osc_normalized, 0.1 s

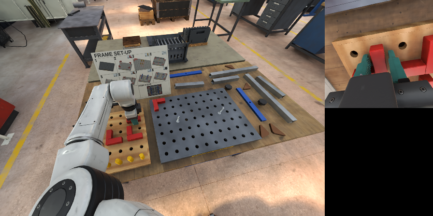R 828 266 16, 0 0 -100, -100 -1 0, 39. Base. Head -12 55. Camera 513 180 539, 56 -12 -82, -21 -98 0

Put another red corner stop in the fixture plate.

[0.000, 0.000, 0.000, 0.000, 0.000, 0.000, 0.73, 0.000, 0.000, 0.000, 0.000, 0.000]
